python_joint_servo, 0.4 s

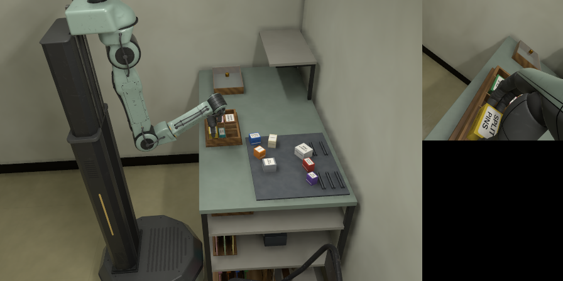R joints -14 -3 116 37 -101 -65, 394 208 74, -1 1 -100, 0 100 1, 57, tips 20 16 149, 31 92 150, 8 92 150, -14 51 67. Torso joints 716. Base. Camera 359 -1313 1178, 1 79 -61, 100 -5 -5
arm.servo_j([-0.239, -0.052, 2.026, 0.653, -1.756, -1.131])
arm.gripper.move(0.057)
arm.move_thumb(0.020, 0.016, 0.149)
arm.move_index(0.031, 0.092, 0.150)
arm.move_middle(0.008, 0.092, 0.150)
arm.move_ring(-0.014, 0.051, 0.067)
torso.move(0.716)
base.move(0.000, 0.000, 0.000)

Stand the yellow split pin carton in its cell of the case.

arm.servo_j([-0.240, -0.059, 2.003, 0.649, -1.729, -1.151])
arm.gripper.move(0.042)
arm.move_thumb(0.020, 0.025, 0.148)
arm.move_index(0.031, 0.087, 0.150)
arm.move_middle(0.008, 0.088, 0.149)
